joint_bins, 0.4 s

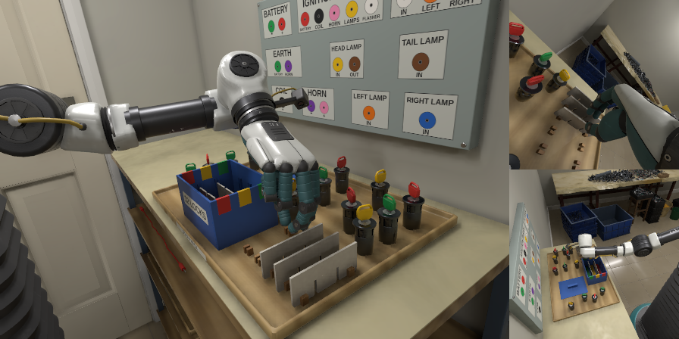R joints 52 16 39 -35 -89 75, 546 -519 940, -17 -12 -98, 0 -99 13, 12, tips 15 33 125, 24 60 126, 7 61 126, -10 40 66, -22 39 59. Torso joints 391. Base. Camera 318 -825 1163, 47 81 -35, 84 -54 -11

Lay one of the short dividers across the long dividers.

128 128 116 129 139 137 1 128 133 128 128 123 128 128 123 128 128 128 128 128 128 128 128 128 128 128
